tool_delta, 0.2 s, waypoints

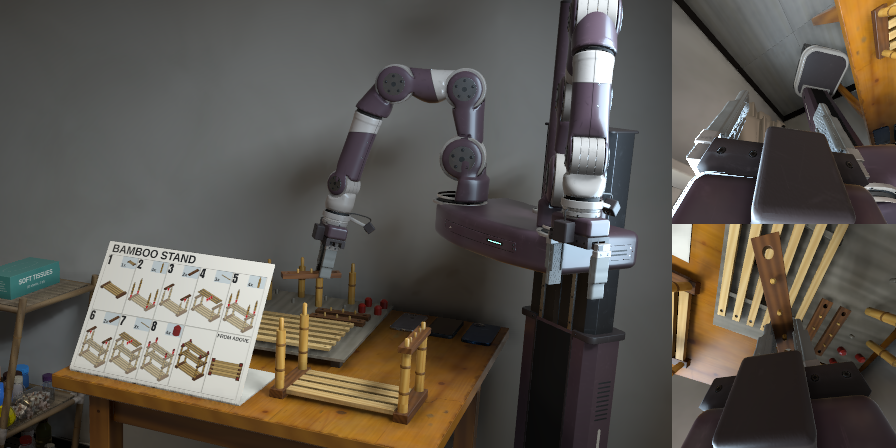R -8 512 1989, -18 98 -4, -25 -1 97, 27. L 432 363 1395, 0 100 -1, -45 1 89, 94. Base. Camera 695, 1 19 98, 100 -5 0

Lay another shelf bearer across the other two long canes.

R501456484505499481473 L500500500500500500500 B500500500
